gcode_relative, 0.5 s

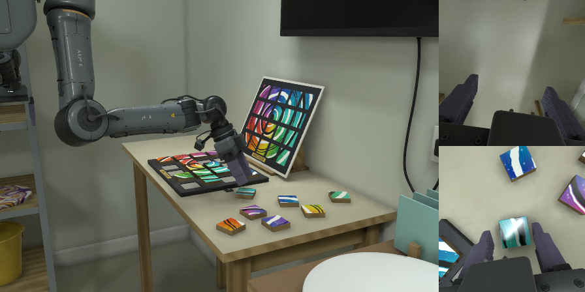R -64 -650 858, -29 -35 -89, -76 65 0, 57. L 456 -78 967, 0 0 -100, 0 -100 0, 94. Base. Camera -1032 -129 1246, 88 -40 -26, -42 -91 -1

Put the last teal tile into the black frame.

T1 G91 G1 X1.1 Y3.6 Z1.4 A10.6 B-8.6 C-1.0 S61.9
